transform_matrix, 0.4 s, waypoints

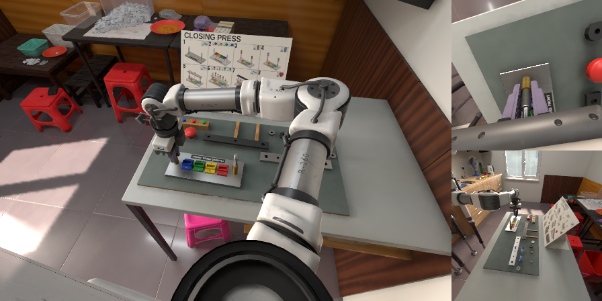R 596 301 863, 0 1 -100, 99 10 0, 17. Base. Camera 243 22 1414, 60 18 -78, 29 -96 0
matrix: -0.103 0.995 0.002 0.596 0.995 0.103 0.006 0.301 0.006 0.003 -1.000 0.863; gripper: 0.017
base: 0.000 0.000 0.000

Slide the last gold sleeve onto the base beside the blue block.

matrix: -0.103 0.995 0.003 0.595 0.995 0.103 0.007 0.301 0.006 0.003 -1.000 0.860; gripper: 0.032
